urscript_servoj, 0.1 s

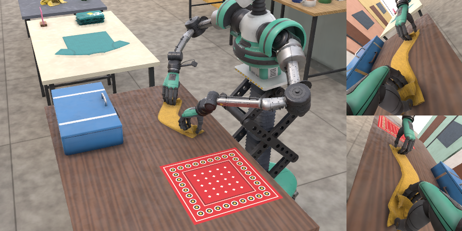R joints 42 65 -60 121 65 -44 -8, 407 -132 16, 3 3 -100, 54 84 4, 51, tips 15 12 124, 21 78 125, 4 78 125, -12 77 122, -27 80 109. L joints 40 62 -54 111 84 -48 -34, 433 154 17, 2 -6 -100, -39 92 -7, 36, tips 14 -20 124, 21 -70 125, 4 -72 125, -13 -72 121, -27 -75 109. Torso joints 255. Base. Camera 1061 1547 960, -31 -81 -50, -93 37 -2
servoj([0.7308, 1.1287, -1.0546, 2.1105, 1.1421, -0.7613, -0.1322]) # right
rq_move(121) # right
set_thumb([0.015, 0.012, 0.124]) # right
set_index([0.021, 0.078, 0.125]) # right
set_middle([0.004, 0.078, 0.125]) # right
set_ring([-0.012, 0.077, 0.122]) # right
set_little([-0.027, 0.080, 0.109]) # right
servoj([0.7040, 1.0791, -0.9375, 1.9353, 1.4707, -0.8388, -0.5937]) # left
rq_move(159) # left
set_thumb([0.014, -0.020, 0.124]) # left
set_index([0.021, -0.070, 0.125]) # left
set_middle([0.004, -0.072, 0.125]) # left
set_ring([-0.013, -0.072, 0.121]) # left
set_little([-0.027, -0.075, 0.109]) # left
set_torso([0.255])
set_base([0.000, 0.000, 0.0000])

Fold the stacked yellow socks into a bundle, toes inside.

servoj([0.7284, 1.1120, -1.0594, 2.0928, 1.1392, -0.7545, -0.1382]) # right
rq_move(170) # right
set_thumb([0.015, 0.016, 0.124]) # right
set_index([0.021, 0.073, 0.125]) # right
set_middle([0.004, 0.073, 0.125]) # right
set_ring([-0.012, 0.072, 0.122]) # right
set_little([-0.027, 0.075, 0.109]) # right
servoj([0.7001, 1.0651, -0.9417, 1.9211, 1.4695, -0.8299, -0.6023]) # left
rq_move(180) # left
set_thumb([0.015, -0.024, 0.124]) # left
set_index([0.021, -0.065, 0.125]) # left
set_middle([0.004, -0.068, 0.125]) # left
set_ring([-0.013, -0.068, 0.121]) # left
set_little([-0.027, -0.069, 0.109]) # left
set_base([0.000, 0.000, -0.0001])
